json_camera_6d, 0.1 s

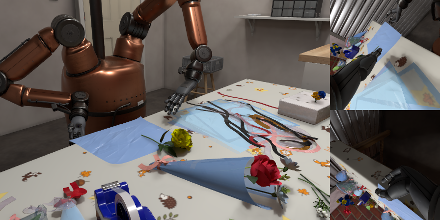R -308 86 899, 17 5 -98, 5 100 6, 12, tips 13 22 104, 13 56 105, 5 37 63, -8 34 55. L 62 -1 1036, 0 93 36, 62 -29 73, 25, tips 47 -87 63, 23 -121 81, 3 -129 85, -15 -123 81. Camera 1148, 1 -94 -35
{"right": {"position": [-0.308, 0.086, 0.899], "rotation": [-0.983, 0.062, -0.171, 0.053, 0.997, 0.061], "gripper": 0.012, "thumb": [0.013, 0.022, 0.104], "index": [0.013, 0.056, 0.105], "middle": [0.005, 0.037, 0.063], "ring": [-0.008, 0.034, 0.055]}, "left": {"position": [0.062, -0.001, 1.036], "rotation": [-0.788, -0.219, 0.576, 0.616, -0.288, 0.733], "gripper": 0.025, "thumb": [0.047, -0.087, 0.063], "index": [0.023, -0.121, 0.081], "middle": [0.003, -0.129, 0.085], "ring": [-0.015, -0.123, 0.081]}}

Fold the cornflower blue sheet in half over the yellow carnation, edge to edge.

{"right": {"position": [-0.306, 0.089, 0.898], "rotation": [-0.983, 0.062, -0.174, 0.051, 0.997, 0.064], "gripper": 0.011, "thumb": [0.013, 0.021, 0.104], "index": [0.013, 0.056, 0.105], "middle": [0.005, 0.037, 0.063], "ring": [-0.008, 0.034, 0.055]}, "left": {"position": [0.062, -0.001, 1.036], "rotation": [-0.788, -0.219, 0.575, 0.615, -0.290, 0.733], "gripper": 0.025, "thumb": [0.046, -0.087, 0.062], "index": [0.023, -0.121, 0.080], "middle": [0.003, -0.129, 0.085], "ring": [-0.015, -0.124, 0.080]}}
